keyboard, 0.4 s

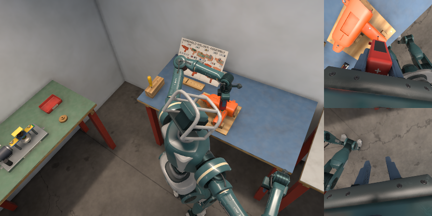R 421 1313 364, 0 100 0, 85 0 -53, 38. L 255 1199 909, -1 100 1, -10 0 -99, 42. Base. Camera 1471, -10 80 60, 99 12 0

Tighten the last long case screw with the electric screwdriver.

L> f13 s1 x10
